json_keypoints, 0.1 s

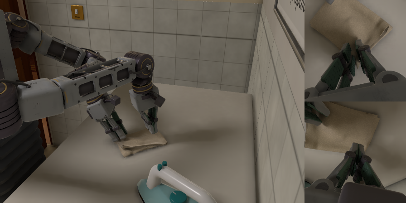R 636 148 69, 14 12 -98, 73 66 18, 0. L 522 131 28, 45 7 -89, 16 -99 0, 13. Camera 872 -640 584, -25 85 -46, 96 28 0
{"right": {"points": [619.6, 133.5, 186.8, 629.0, 141.6, 67.1, 643.5, 154.9, 70.8]}, "left": {"points": [467.4, 122.2, 135.0, 524.4, 114.3, 28.3, 519.1, 147.1, 28.3]}}

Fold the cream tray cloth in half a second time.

{"right": {"points": [600.4, 110.3, 190.5, 602.9, 112.4, 70.2, 617.6, 125.8, 72.4]}, "left": {"points": [467.2, 122.4, 132.1, 523.9, 114.5, 25.3, 518.5, 147.4, 25.2]}}
